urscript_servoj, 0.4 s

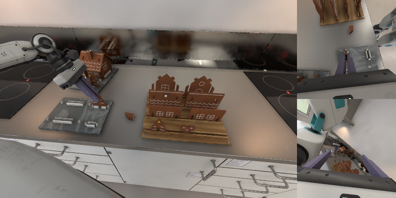R joints 19 50 61 132 -40 88 -21, 234 -238 414, 36 93 -7, 88 -32 35, 128. L joints 37 90 -38 99 -67 76 -65, 407 420 65, 15 -41 -90, -94 -34 0, 7. Torso joints 390. Base. Head 25 44. Camera 144 35 455, 64 31 -70, 43 -90 0
servoj([0.3293, 0.8658, 1.0565, 2.3120, -0.7024, 1.5335, -0.3654]) # right
rq_move(0) # right
servoj([0.6370, 1.5748, -0.6699, 1.7206, -1.1609, 1.3321, -1.1331]) # left
rq_move(241) # left
set_torso([0.390])
set_base([0.000, 0.000, 0.0000])
set_head([0.4428, 0.7766])

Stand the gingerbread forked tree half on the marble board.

servoj([0.6220, 1.5723, -0.6826, 1.7198, -1.1651, 1.3061, -1.1428]) # left
set_base([0.000, 0.000, 0.0001])
set_head([0.4419, 0.7751])
